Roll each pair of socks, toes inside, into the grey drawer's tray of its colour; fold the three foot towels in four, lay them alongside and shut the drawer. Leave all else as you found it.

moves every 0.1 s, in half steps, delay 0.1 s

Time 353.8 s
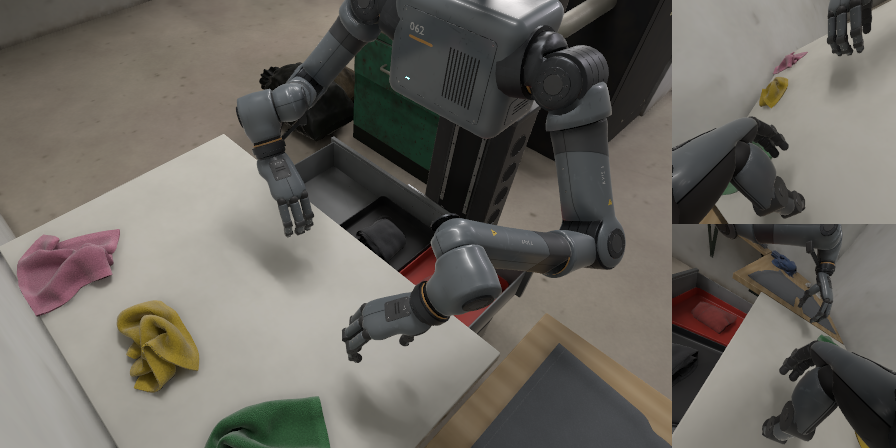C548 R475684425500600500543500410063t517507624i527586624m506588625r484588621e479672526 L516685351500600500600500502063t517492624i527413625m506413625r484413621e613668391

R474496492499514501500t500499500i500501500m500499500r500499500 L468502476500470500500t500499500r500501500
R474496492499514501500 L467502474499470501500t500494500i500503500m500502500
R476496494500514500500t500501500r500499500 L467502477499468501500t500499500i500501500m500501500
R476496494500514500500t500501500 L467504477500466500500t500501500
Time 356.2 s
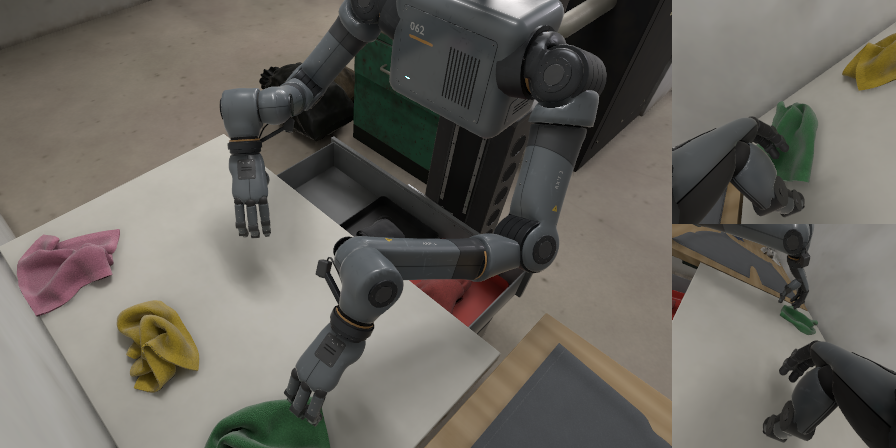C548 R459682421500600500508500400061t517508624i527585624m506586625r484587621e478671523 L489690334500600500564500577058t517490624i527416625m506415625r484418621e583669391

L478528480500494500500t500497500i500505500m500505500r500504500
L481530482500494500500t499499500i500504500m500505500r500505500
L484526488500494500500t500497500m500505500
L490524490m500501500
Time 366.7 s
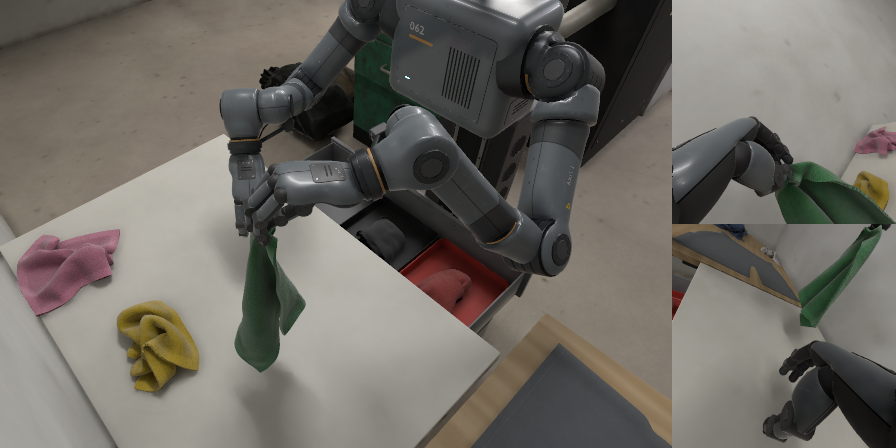C548 R459682422500600500508500400061t517508624i527585624m506586625r484587621e479671523 L475620359444582489581557516000t518455621i525439625m506442625r487447621e582658381

hold
hold
hold
hold
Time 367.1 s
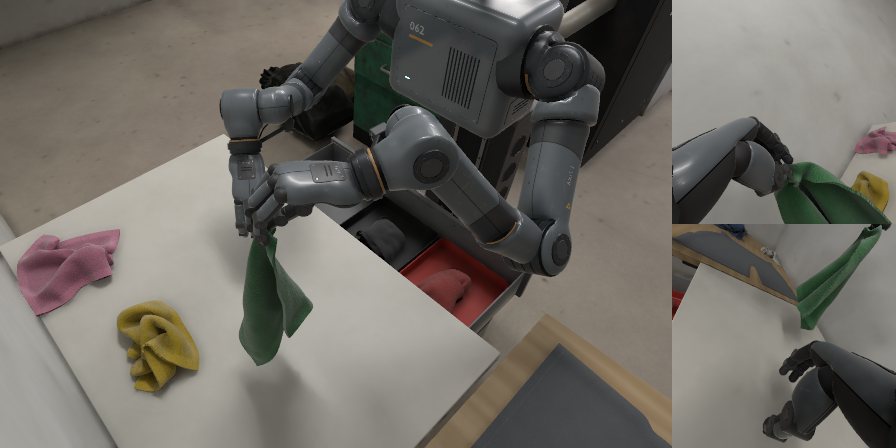C548 R459682422500600500508500400061t517508624i527585624m506586625r484587621e479671523 L475620359444582489581557516000t518455621i525439625m506442625r487447621e582658381

hold
hold
hold
hold
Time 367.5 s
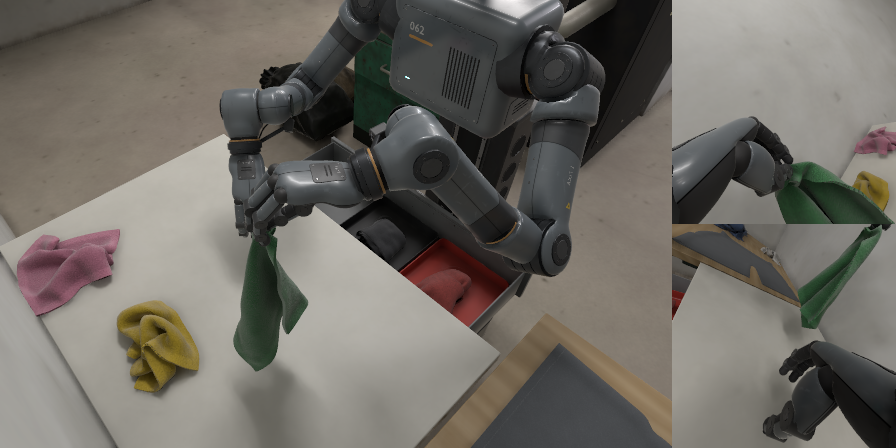C548 R459682422500600500508500400061t517508624i527585624m506586625r484587621e479671523 L475620359444582489581557516000t518455621i525439625m506442625r487447621e582658381

hold
hold
hold
hold
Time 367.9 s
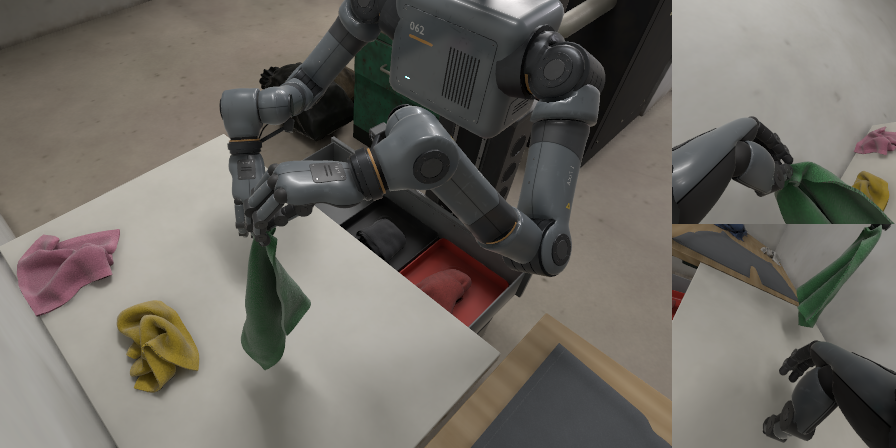C548 R459682422500600500508500400061t517508624i527585624m506586625r484587621e479671523 L475620359444582489581557516000t518455621i525439625m506442625r487447621e582658381

hold
hold
hold
hold
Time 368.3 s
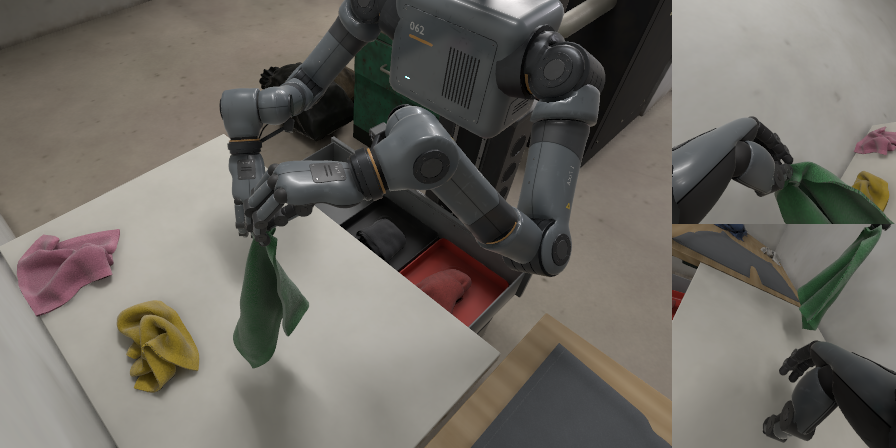C548 R459682422500600500508500400061t517508624i527585624m506586625r484587621e479671523 L475620359444582489581557516000t518455621i525439625m506442625r487447621e582658381

hold
hold
hold
hold
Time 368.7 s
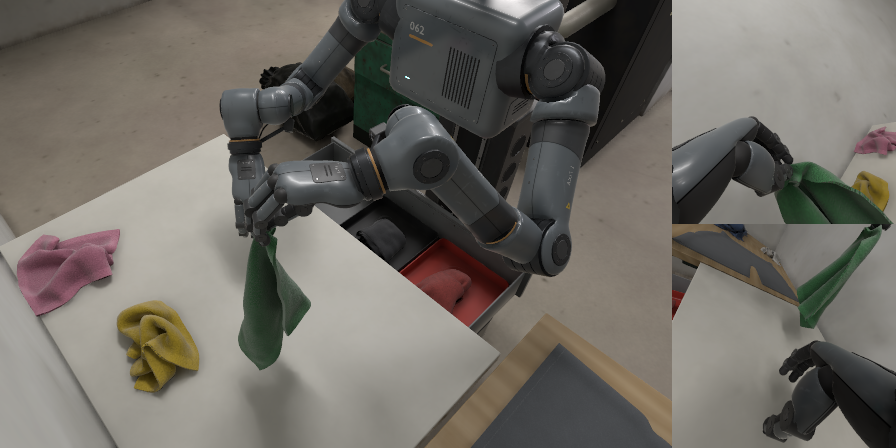C548 R459682422500600500508500400061t517508624i527585624m506586625r484587621e479671523 L475620359444582489581557516000t518455621i525439625m506442625r487447621e582658381

hold
hold
hold
hold
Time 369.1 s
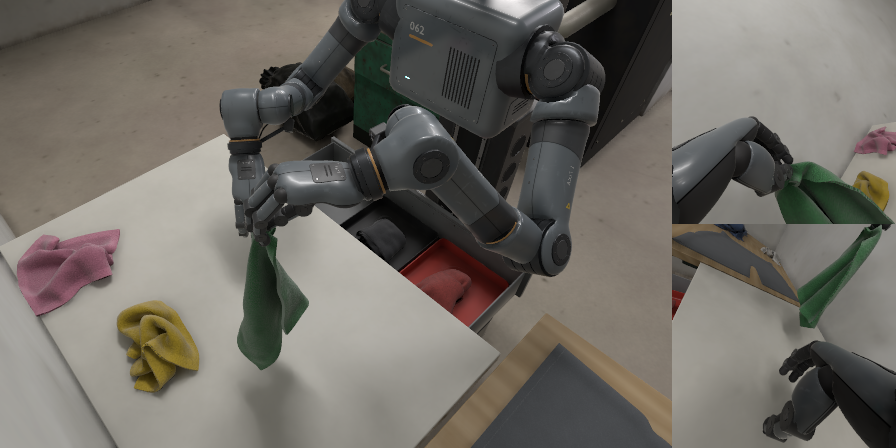C548 R459682422500600500508500400061t517508624i527585624m506586625r484587621e479671523 L475620359444582489581557516000t518455621i525439625m506442625r487447621e582658381

hold
hold
hold
hold
